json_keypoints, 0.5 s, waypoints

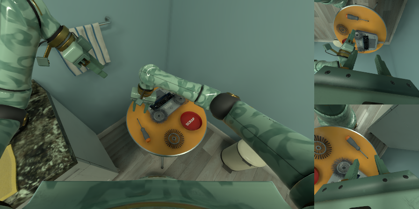R 440 92 966, -13 30 -95, 0 95 30, 46. L 485 218 1172, 21 -40 -89, 88 48 0, 52. Base. Head 0 52. Camera 126 1 1414, 61 0 -79, 0 -100 0
{"right": {"points": [455.4, 56.1, 1079.5, 440.0, 60.2, 956.0, 440.3, 123.3, 975.8]}, "left": {"points": [459.7, 266.3, 1278.6, 516.7, 235.6, 1171.4, 453.4, 201.4, 1171.7]}, "base": [0.0, 0.0, 0.000], "head": [0.001, 0.909]}

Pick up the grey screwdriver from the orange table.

{"right": {"points": [434.6, 101.8, 1081.8, 448.8, 74.6, 961.2, 418.2, 133.2, 962.5]}, "left": {"points": [459.6, 266.1, 1278.7, 516.7, 235.4, 1171.5, 453.3, 201.2, 1171.8]}}
